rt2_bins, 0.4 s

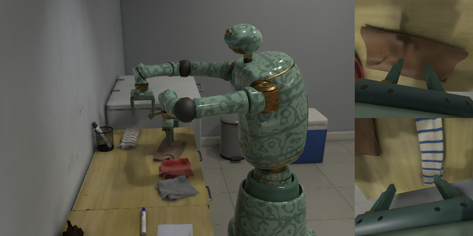R 618 -206 873, 0 -1 -100, 100 -1 0, 90. L 489 2 795, -1 0 -100, -21 -98 1, 49. Base. Camera 501 1654 1482, -3 -94 -33, -100 4 -3

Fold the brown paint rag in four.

0 128 128 128 128 128 128 47 129 129 115 128 128 128 141 128 128 128
